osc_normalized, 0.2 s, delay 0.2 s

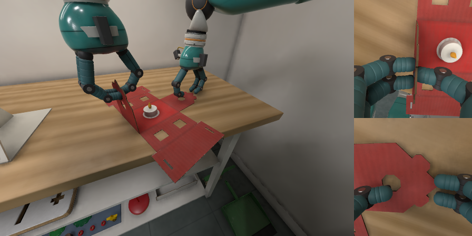R 474 -275 9, -2 11 -99, 20 -97 -11, 45, tips 0 -32 129, 12 31 130, -12 31 130. L 434 -59 80, -1 0 -100, 19 -98 0, 0, tips 0 10 129, 12 -4 130, -12 -4 130. Base. Head -32 39. Camera 174 -45 206, 66 -41 -63, -53 -85 0

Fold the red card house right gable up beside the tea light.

[0.006, -0.006, -0.009, -0.012, 0.007, -0.013, 0.27, 0.000, 0.000, 0.000, 0.000, 0.000, 0.000, 0.000, 0.000, 0.000, 0.000, 0.000, 0.000, 0.000, 0.000, 0.000, 1.00, 0.000, 0.000, 0.000, 0.000, 0.000, 0.000, 0.000, 0.000, 0.000, 0.000, 0.000, 0.000, 0.000, 0.000]
